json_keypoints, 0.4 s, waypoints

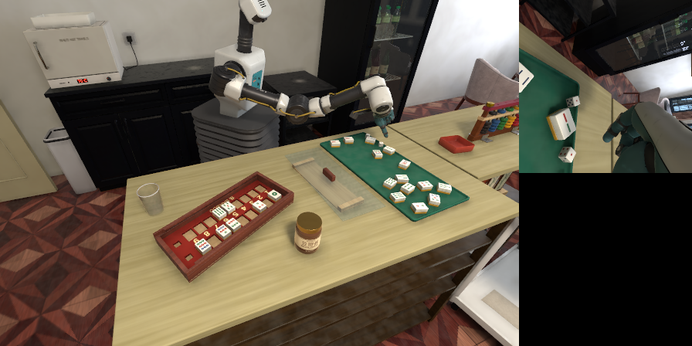R 690 90 80, 43 19 -88, -35 94 3, 28, tips 15 17 124, 15 77 126, 7 43 74, -10 40 66, -22 39 59. Base. Camera 739 -1035 611, -42 69 -60, 86 50 -3
{"arm": {"points": [638.1, 67.1, 186.2, 698.0, 67.8, 79.5, 681.3, 112.6, 81.2], "thumb": [14.6, 17.1, 124.5], "index": [14.5, 76.6, 125.7], "middle": [6.5, 43.2, 74.4], "ring": [-10.0, 40.5, 65.9], "little": [-21.7, 39.0, 59.3]}, "base": [0.0, 0.0, 0.000]}

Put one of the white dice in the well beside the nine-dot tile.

{"arm": {"points": [637.6, 69.7, 154.4, 696.0, 73.6, 47.8, 682.9, 110.5, 49.2], "thumb": [14.6, 22.1, 124.5], "index": [14.6, 69.5, 125.7], "middle": [6.5, 43.2, 74.6], "ring": [-10.0, 40.4, 65.5], "little": [-21.5, 38.9, 59.3]}}
